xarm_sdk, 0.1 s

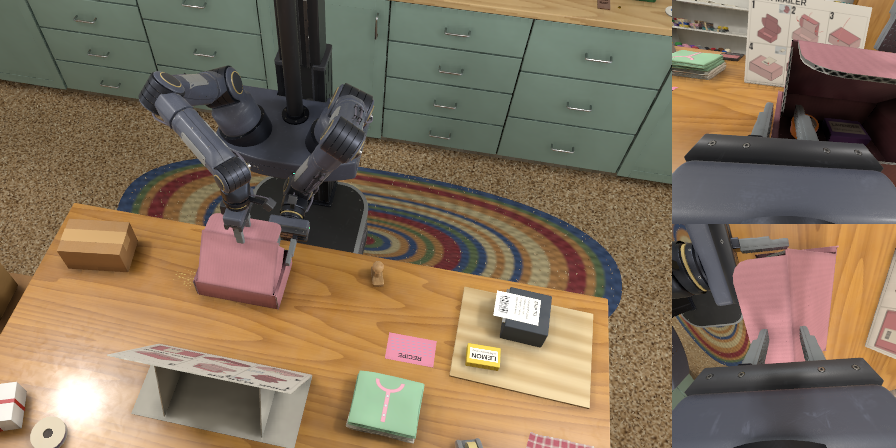R 525 9 191, 3 0 -100, 100 0 3, 44. L 533 105 95, 99 2 -16, 3 -100 2, 30. Base. Camera 1435 476 1627, -56 -13 -82, -22 98 -1
right.set_servo_cartesian([524.8, 8.7, 190.7, 178.1, -0.1, 90.0])
right.set_gripper_position(341)
left.set_servo_cartesian([533.2, 105.2, 94.5, 171.7, -80.8, 9.9])
left.set_gripper_position(232)
base.move(0.0, 0.0, 0.0)

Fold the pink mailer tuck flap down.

right.set_servo_cartesian([524.7, 8.7, 190.4, 178.0, 0.0, 90.0])
left.set_servo_cartesian([492.2, 114.4, 101.1, 171.7, -80.8, 9.8])
base.move(0.1, -0.1, 0.0)
